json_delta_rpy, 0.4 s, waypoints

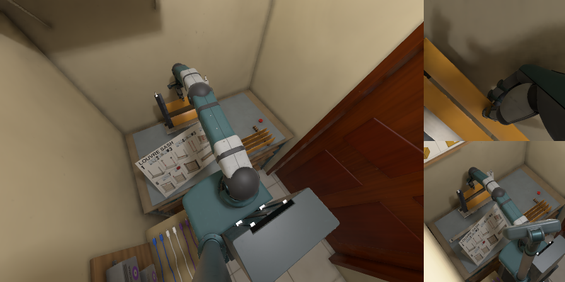R 771 -55 987, -33 -6 -94, 94 3 -33, 1, tips 15 39 125, 24 56 126, 7 55 125. Base. Camera -1 140 1695, 45 -25 -86, -49 -87 0

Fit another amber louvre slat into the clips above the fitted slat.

{"arm": {"position": {"x": -13.5, "y": 1.2, "z": -16.6}, "rotation": {"roll": 0.3, "pitch": 1.4, "yaw": 0.2}, "grip": 0.00, "thumb": {"thumb_x": 0.4, "thumb_y": 8.0, "thumb_z": -2.4}, "index": {"index_x": -0.8, "index_y": -4.0, "index_z": -1.3}, "middle": {"middle_x": -0.3, "middle_y": -3.7, "middle_z": -1.8}}, "base": {"forward": -0.1, "left": 0.0, "turn_left": 0.0}}
